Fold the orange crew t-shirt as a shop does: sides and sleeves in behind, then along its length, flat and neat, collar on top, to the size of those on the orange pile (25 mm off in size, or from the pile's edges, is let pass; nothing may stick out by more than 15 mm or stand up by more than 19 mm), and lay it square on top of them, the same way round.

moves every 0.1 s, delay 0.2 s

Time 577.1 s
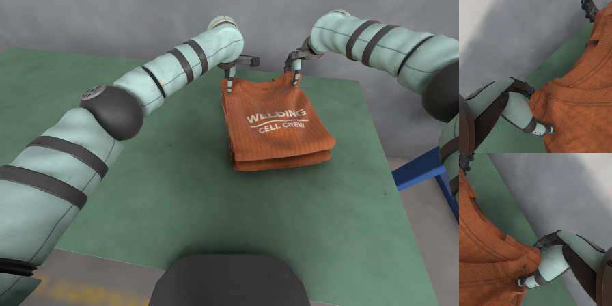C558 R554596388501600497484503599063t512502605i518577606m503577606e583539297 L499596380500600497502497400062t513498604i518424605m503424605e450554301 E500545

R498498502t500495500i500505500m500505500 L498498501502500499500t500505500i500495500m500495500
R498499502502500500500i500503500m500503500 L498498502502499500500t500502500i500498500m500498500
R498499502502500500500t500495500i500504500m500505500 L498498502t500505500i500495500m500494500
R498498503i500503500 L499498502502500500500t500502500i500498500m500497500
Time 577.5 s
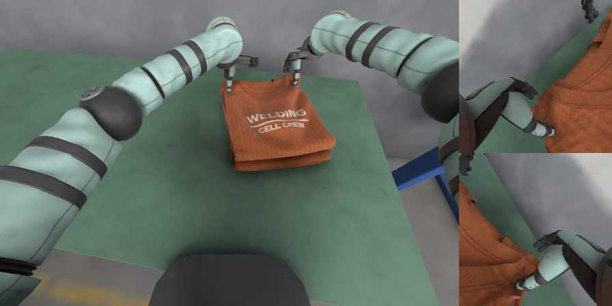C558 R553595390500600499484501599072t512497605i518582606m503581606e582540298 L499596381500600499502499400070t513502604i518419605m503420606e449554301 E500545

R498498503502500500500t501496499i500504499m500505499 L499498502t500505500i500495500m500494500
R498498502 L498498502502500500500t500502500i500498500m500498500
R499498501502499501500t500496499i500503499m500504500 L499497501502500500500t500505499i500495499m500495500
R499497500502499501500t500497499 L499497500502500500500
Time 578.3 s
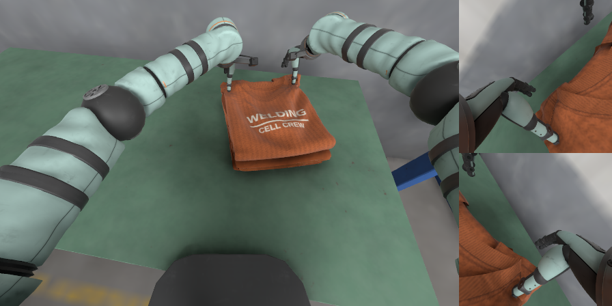C558 R553595393499600504483496598081t513490603i518589604m503589605e580541298 L499595384500600504503504400081t513510603i518411604m503411606e451553301 E500545

R499491497 L500492497t500494502i500504501m500502500
R499490495t500503501i500498501m500498500 L500491496t500499501i500502501
R499490494t500507502i500497501 L501490495500499500500t500496501i500502501
R499490493499500500500t500514503i500493502m500498500 L502490494t500489502i500507502m500505500
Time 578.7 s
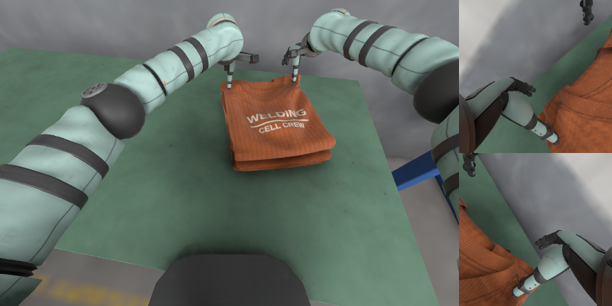C558 R553593393499600505483495598081t512490603i518587605m503588605e581540298 L499592384500600505503505400081t513508604i518414605m503412606e451552301 E500545

R498491492t500503500i500497500m500496500 L502492493499499499500t500498500i500503500m500504499
R498493492t500504501i500496501m500497500e501494499 L501494493t500496501i500503501m500501500
R498496492t500496499i500501499 L502496494499499500500t500503499i500496499m500501500
R499498492499500500500t500500499i500499500 L502498494t500499499i500498498m500504500
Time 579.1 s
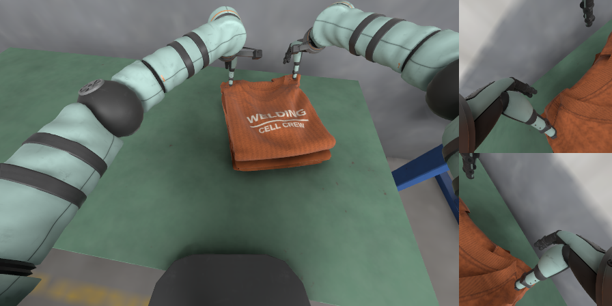C558 R552589391499600504483496598072t513499606i518582606m503585605e583536297 L500589382501600504504504400072t513502605i518419607m503416605e450551301 E500545

R499500492t500504500i500497500m500498500 L502499494t500500499i500499499
R498500492499500499500t500499499i500500499 L502501494499500500500t500498499i500501499m500505500
R498500492t500502500i500497500m500495500 L502501493t500498500i500504500
R498500492499500500500t500502499i500497499m500495500 L502501493t500496500i500503500
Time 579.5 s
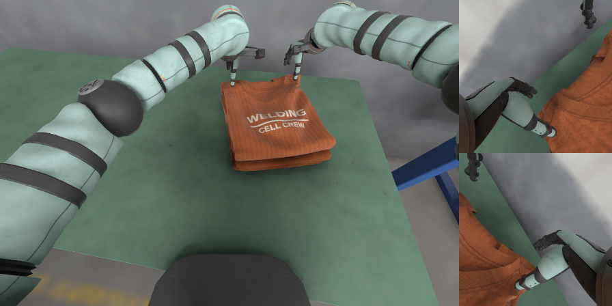C558 R552590388499600503483497599070t513500605i518580606m503583605e585535296 L501589381500600503505503400070t513502605i518418606m503420605e451552301 E500545

R498501492i500496500m500495500 L502501494499499500500t500487501i500508501m500505500
R498501493499500500500t500501500i500499500m500499500 L502501494t500496500i500503500m500504500
R499501494t500510501i500493501m500495500 L501501494i500503500
R499500494t500504500i500496500 L500501495499500500500t500501499i500502499m500503500
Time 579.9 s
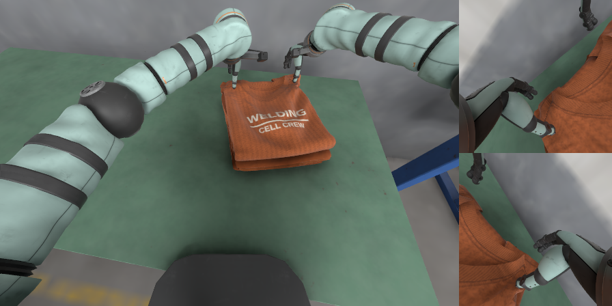C558 R552591386500600502483498599063t513502604i518577605m503578605e587534295 L503590379500600501506501400059t513494605i518423606m503423605e451552301 E500545

R499499495499500500500m500495500 L500500496i500503500
R498499496t500502500i500499500m500498500 Lt500497500i500501500
Rt501512499i500493499m500495499 Lt500489499i500506500m500505499
Rt500499500i500500499m500499500 Lt500501500i500501500m500501500
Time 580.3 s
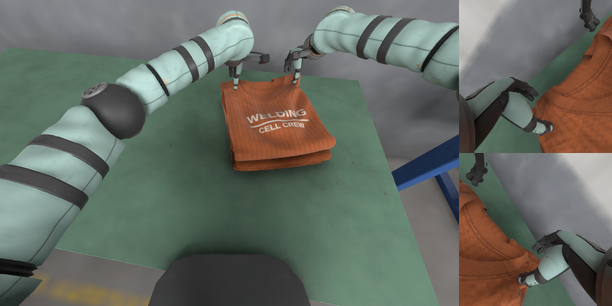C558 R552591384500600501483499599054t513506605i518573606m503574605e588534295 L504591377500600500506500400055t513494604i518426605m503427605e451553301 E500545

Ri500501500 L499498498t500502500m500499500
hold
Rt500501500i500498500m500497500 L499498498500499499500t500499500i500502500m500502500
R500498498501500500500t500505500i500496500m500498500 L499498498501499500500t500495500i500502500m500502500
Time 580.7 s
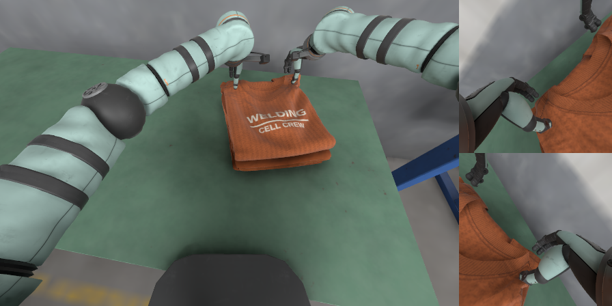C558 R551592384499600500483500599053t513507605i518572605m503572605e588534295 L504591377500600500506500400052t513493604i518428606m503428605e451553301 E500545

R501498498503500500500t500501500i500499500 L498499497503499500500t500498500i500501500
R502499499504500500500t500501500i500499500 L498499497503499500500t500499500
R503499499503500500500t500505500i500496500m500497500 L498499497503499500500t500495500i500504500m500502500
R503499499503500500500t500501500i500498500m500498500 L498500498504499500500t500498500i500502500
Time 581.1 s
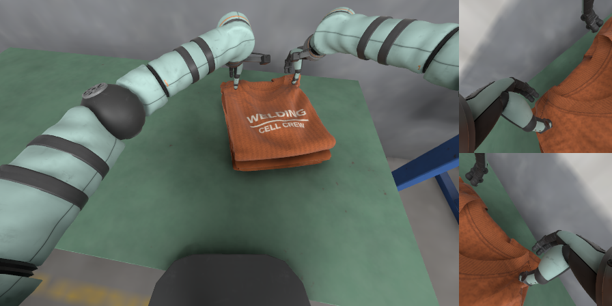C558 R552592384499600503483497599048t513510605i518570605m503570605e590534294 L504592377500600503507503400048t513490604i518430606m503429605e450554301 E500545

R503500499503500500500t500501500m500499500 L498500498503499500500t500496500i500504500m500505500
R502500498504500501500t500507499i500495500m500497500 L498500498503498500500t500499500i500501500m500501500
R501500498t500500499i500499500m500499500 L499500498503499500500t500494499i500505499m500502499
R501500499502500500500t500507499i500495499m500497499 L499501498502499500500t499500500i500501500m500501500
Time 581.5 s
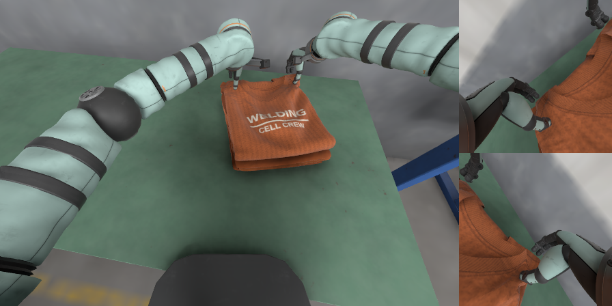C558 R554592384499600508483492598044t513512605i518567605m503568605e592534293 L503592377500600508509508401042t513487605i518433606m503432605e448555301 E500545

R499501499t500499500i501500500m500498500 L499502498t500494499i500505499m500503499
R499502498i501500500 L499502498501500500500t500502500i500501500m500501500
R499503498i500501500 L499503498i500501500m500501500e501499500
R499504498501500500500 L499504498i500499501
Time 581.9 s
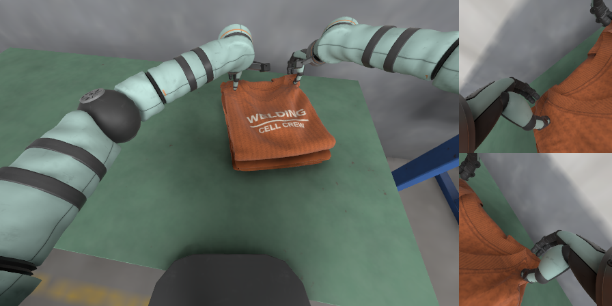C558 R554594384498599510483490598037t513515604i518564605m504565605e592535293 L503594377500599511510511401035t513483604i518437605m503435604e448556301 E500545

R499504498 L499504498i500499500
R499505498 L499504498
R499505498 L499504498
R499503499 L499504498501500500500
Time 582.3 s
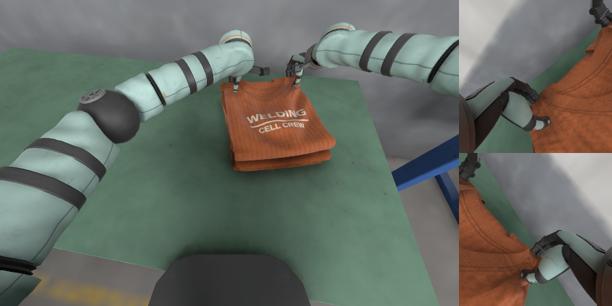C558 R554596384498599511483489598038t513514604i518564605m504565605e592536293 L503596377500599511510511401038t513486604i518436605m503435605e447556301 E500545

R499502499 L499503499
R499502498501500500500 L499502499
R499502498 L499502498
Lt500501501
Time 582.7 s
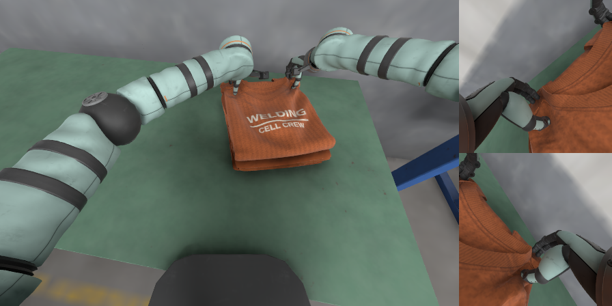C558 R554598385498599511483489598038t513514604i518564605m504565605e592537293 L503598378499599512510512401038t513486604i518436605m503435605e448557301 E500545

hold
Rt500498501
hold
Lt500503500
Rt500497501
hold
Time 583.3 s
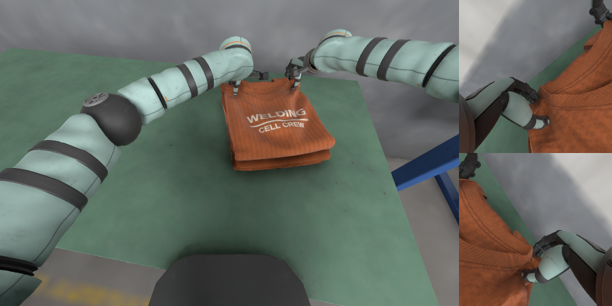C558 R554598385498599512483488598037t512515605i518564605m504565605e592537294 L503598378500599511510511401037t512485604i518436605m503435605e448557301 E500545

hold
Lt501504501
Rt501497500
R499502499499500500500t501496500 L499501500500503501500
R499502499498499500500 L501502501498506501500
R499502500497498499500t501496500 L501502501496508500500t500504500
R498502500496498499500t501498500m500499500 L501502501496508500500t500502500
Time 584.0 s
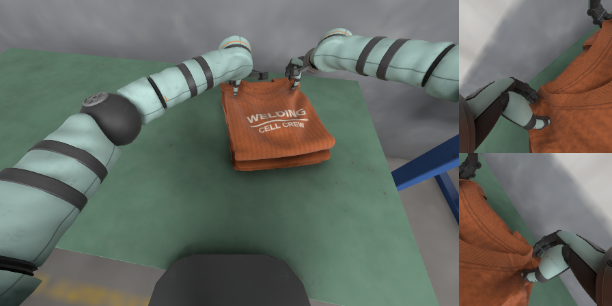C558 R554598385498599510483490598037t512515605i518564605m504565605e592537294 L504598378499599510506510401038t513486605i518436605m503435605e448557301 E500545

R498502499497498499500t500502500i500499501 L500502500497506500500t500497499i500501500
R499501498498499500500t501509499i500495500m500497500 L500502498t501489499i500505500m500502500
R500501497t501515497i500491499m500495499 L499502497t501483497i500509499m500505500
R500501497t502517496i500489498m500494499 Lt502483496i500510498m500505499
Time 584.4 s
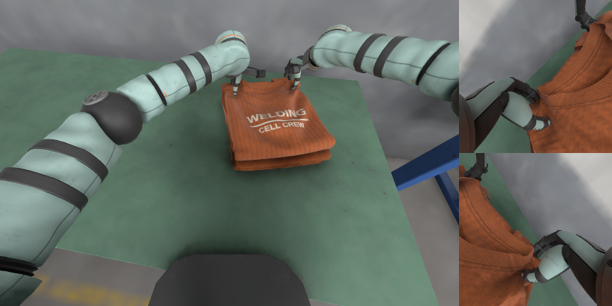C558 R554598385499600505480495598035t512517604i518563605m504564605e590538295 L504598378500600505497505400036t512485604i518437605m503435605e448557301 E500545

Rt501514497i500491498m500494499 L498501498t501485496i500509498m500506499
R499500498t501507499i500495499 Lt500492498m500505499
R499499496501500500500t500502500i500498500m500497500 L499499497501500500500t500497500i500504500m500503500
R500499496502500500500t500499501i500500501 L499499496t500501501i500502500
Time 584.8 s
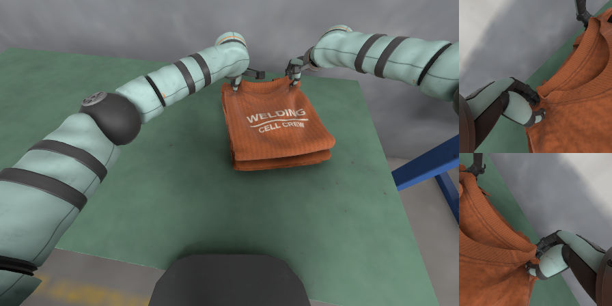C558 R554599384499600505480495598014t513530602i518554604m504558604e591538294 L504599377500600505497505400012t514469601i518445604m503442604e447557301 E500545

R500499496502500500500t500498501 L499499496502500500500t500502501
R500500496502500500500t500495501i500501500e500498500 L499499496502500500500t499503501i500501500
R500499497502500500500t499493502i500502501m500500501 L499499496502500500500t499503501
R499499497502500500500m500501501 L499499497503500500500t499508503i500497501m500498501
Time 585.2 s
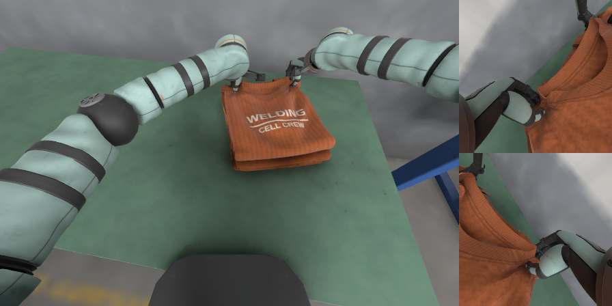C558 R554599383498600508480492598014t513530603i518555605m504557605e593536293 L504599376500600508497508400013t514469602i518445604m503443604e446558301 E500545

R500500496502500501500t499494502i500500501m500498501 L499499497t499506502i500498501
R500500496502500501500i500499500m500499500 L499499496502500500500t500500501i500502500m500501501
R500500496503500500500t500499500i500497499m500498499 L499500496503500500500t501492498i500507498m500504499
R500500496504500500500t501505499i500493498m500496498 L499500496504500499500t501489496i499510497m500506498
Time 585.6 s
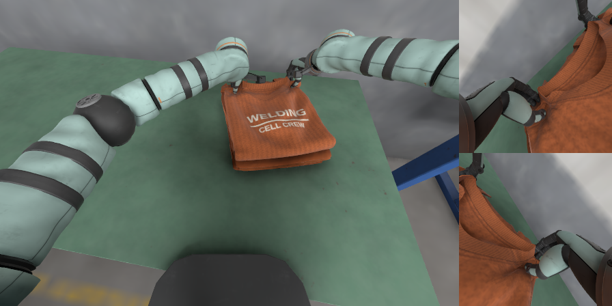C558 R554598382497599511480489597017t513527604i518556606m504557606e594535292 L504598375500599512498512401016t513471603i518443605m503441605e444558301 E500545

R500500496504500501500t501511497i499490497m500495498 L499499497504500499500t501490496i499509497
R500500496504500501500t501512496i499490497m500495498 L499499497504500500500t500492497m500504499
R500500496504500501500m500496499 L500499496504500500500i500507498
R500500496505500501500i500493498 L499500496505500500500
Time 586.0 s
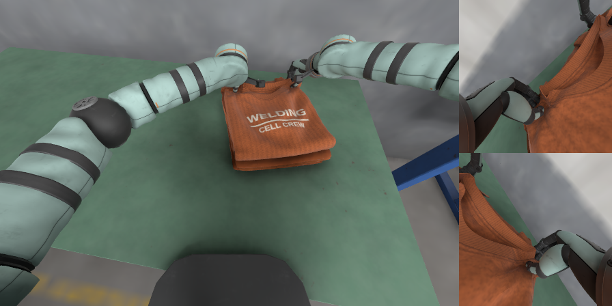C558 R554598381497598518480482596006t513533602i517550604m504554604e596535291 L504598375500598518498518402005t514465601i517448604m503446604e441560301 E500545

R500500496505500501500 L499500496505500500500i500508498
R500500496504500501500t501507498m500496499 L499499496504500500500m500502500
R500500496505500501500i500492498 L499499497504500500500t501494498
R500500496505500501500t501508498 L499500496505501500500i500508498
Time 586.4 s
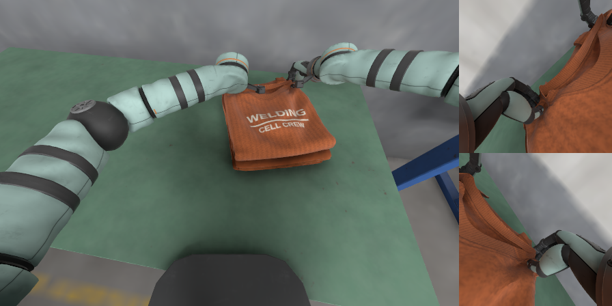C558 R554598381495597523481476595005t513534602i517550604m504553604e600537289 L504599374500597524498524403005t513464601i517448604m503447604e439561300 E500545

R499501496505500501500i500491497m500496499 L499500496506500499500t501493498m500503499
R499500496506500501500t501508497m500495499 L499500496506500499500i500509497
R500500496504500501500t501509497i499490497 L499500497504500500500e499500500
Lt500493497
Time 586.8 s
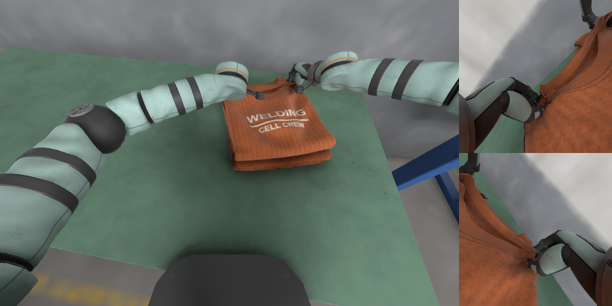C558 R554598380494595532481468593004t514535602i518550605m503552605e603540287 L504599373501595533498533405003t514463601i518448605m503447604e437564300 E500545

Li499510497m500503499
Ri500489496m500494498
Rt501509496
hold
Ri499489496
Rt500510496
hold
